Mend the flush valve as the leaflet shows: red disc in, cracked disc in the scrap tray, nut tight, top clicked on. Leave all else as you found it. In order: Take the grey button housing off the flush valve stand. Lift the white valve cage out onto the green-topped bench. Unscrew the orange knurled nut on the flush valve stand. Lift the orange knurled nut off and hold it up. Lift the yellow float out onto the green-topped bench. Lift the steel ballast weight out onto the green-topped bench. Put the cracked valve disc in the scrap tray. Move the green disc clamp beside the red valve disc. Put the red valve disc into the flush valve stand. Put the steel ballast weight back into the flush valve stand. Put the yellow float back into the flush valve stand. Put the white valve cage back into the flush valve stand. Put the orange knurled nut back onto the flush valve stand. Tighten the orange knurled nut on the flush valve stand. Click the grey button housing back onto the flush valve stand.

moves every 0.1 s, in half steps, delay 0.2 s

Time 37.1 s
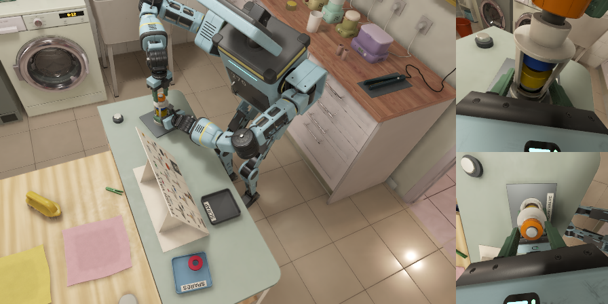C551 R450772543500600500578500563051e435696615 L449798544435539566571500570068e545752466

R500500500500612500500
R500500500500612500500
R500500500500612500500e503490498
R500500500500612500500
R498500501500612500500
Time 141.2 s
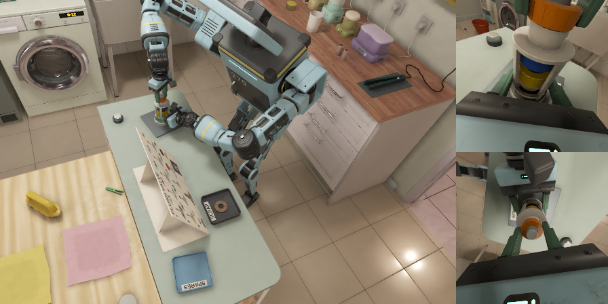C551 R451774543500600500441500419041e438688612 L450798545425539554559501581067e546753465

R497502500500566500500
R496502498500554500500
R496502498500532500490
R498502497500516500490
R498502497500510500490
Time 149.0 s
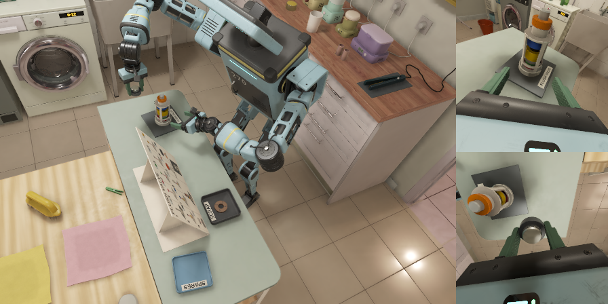C551 R428764542500600500420500440048e438688615 L472788529425539553558500582087e567746447

R594496506500492500500
R570502503
R541504502500496497500
R521504502
R510502500500500500500
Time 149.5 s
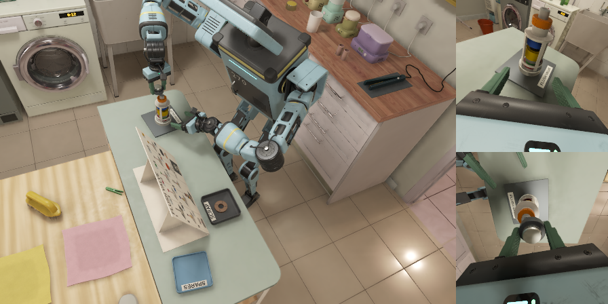C551 R450762543500600500424500435048e441683615 L472788529425539553558500582087e567746447

hold
hold
hold
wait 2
R502506499e496508501
R503510500
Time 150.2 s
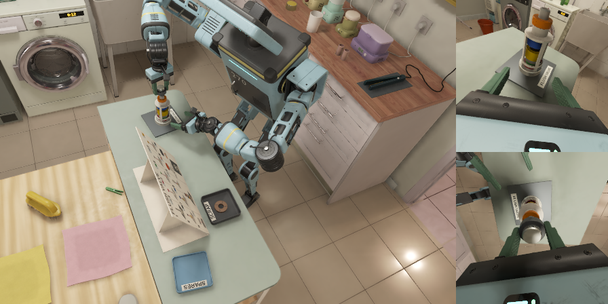C551 R451763543500600500424500435048e441683615 L472788529425539553558500582087e567746447

R503516500
R504518499
R504524499
R502526499
R500524500
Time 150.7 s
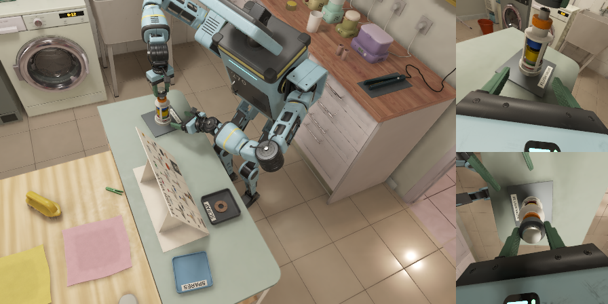C551 R452767543500600500424500435048e440685613 L472788529425539553558500582087e566746447

R500520500
R498526501
R500530503
R500532503
hold
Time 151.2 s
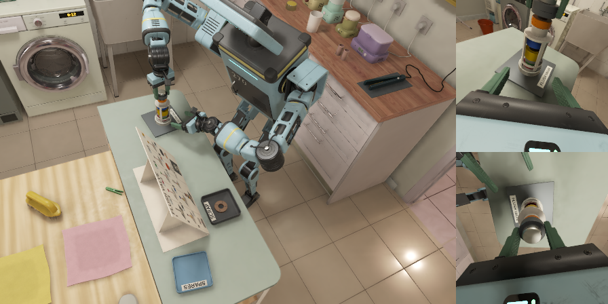C551 R452769543499600500424499435048e440685612 L472788529425539553558500582087e566746447

hold
hold
R501522502
R501514502
R501504502
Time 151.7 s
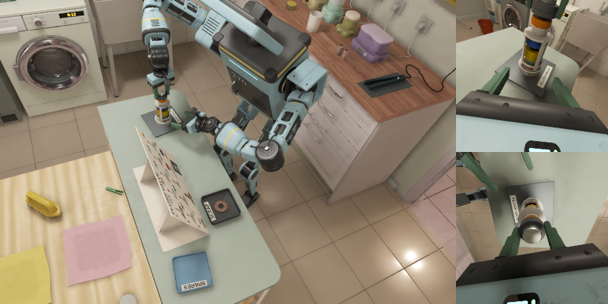C551 R452769543500600500424500435048e440685612 L472788529425539553558500582087e567746447

R501498502
R501496502
hold
hold
R500500500
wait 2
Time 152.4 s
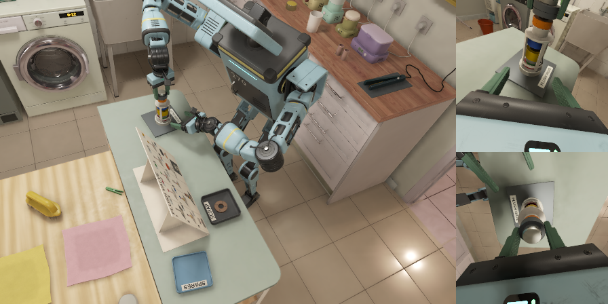C551 R452769543500600500424500435048e440685613 L472788529425539553558500582087e566746447

hold
R500500500500500500518
hold
hold
hold
R500494500
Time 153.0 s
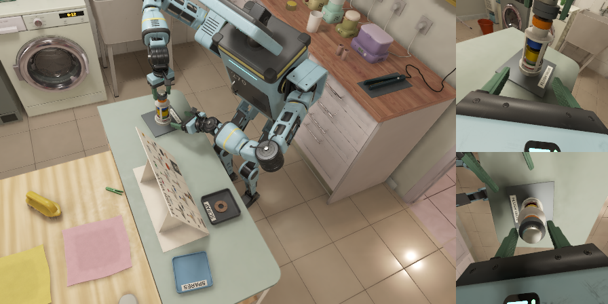C551 R452769543500600500424500435066e440685612 L472788529425539553558500582087e566746447

R501482502
R498462501
R498438501
R500422500
R500418500
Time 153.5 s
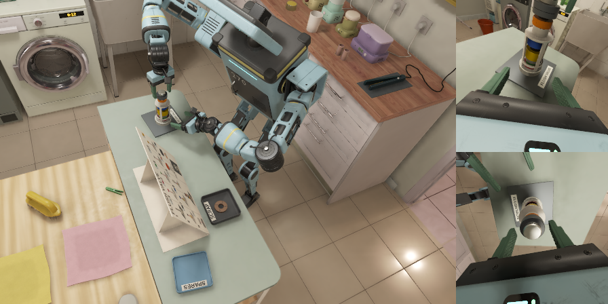C551 R452763543500600500424500435066e442682615 L472788529425539553558500582087e566746447

R500426500e513482515
R500448500
R500472500
R499488498
hold
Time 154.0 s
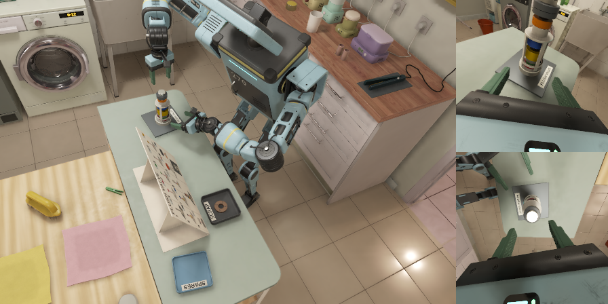C551 R452745543500600500424500435066e445677619 L472788529425539553558500582087e566746447

hold
hold
hold
hold
hold
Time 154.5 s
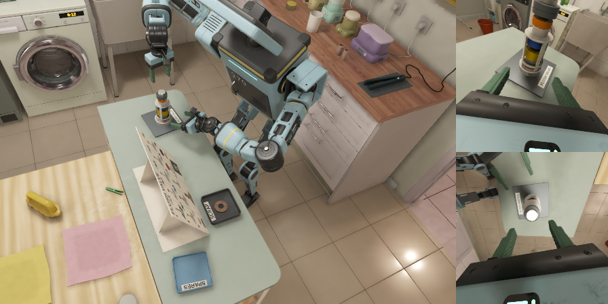C551 R452744543500600500424500435066e445677618 L472788529425539553558500582087e566746447

hold
hold
hold
hold
hold
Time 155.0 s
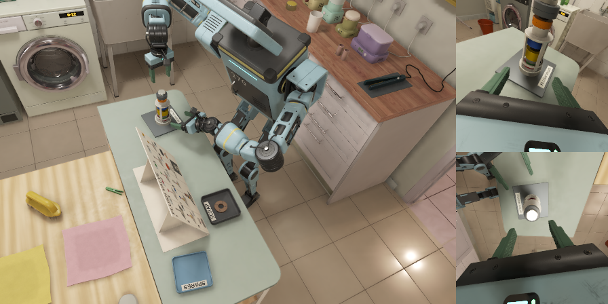C551 R452744543500600500424500435066e445677618 L472788529425539553558500582087e566746447

done
